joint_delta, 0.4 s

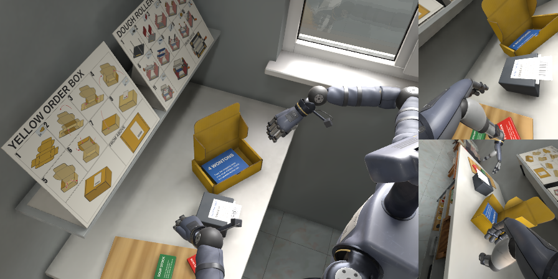R joints 64 77 -72 107 107 -45 -57, 508 -305 98, 27 1 -96, 34 94 11, 32, tips 15 23 124, 21 70 125, 4 70 126, -13 71 122, -27 73 109. L joints 89 69 -98 122 60 -49 40, 508 234 111, 5 -2 -100, -92 39 -5, 95, tips 15 8 124, 21 -102 125, 4 -102 125, -13 -102 122, -28 -102 104. Torso joints 695. Base. Camera 117 689 1286, 38 -53 -76, -81 -59 0

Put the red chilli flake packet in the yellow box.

R500498500498500500500501t500500500i500500500m500500500r500500500l500500500 L437585476551435553493500t500500500i500500500m500499500r500500500l500500500 B500500500
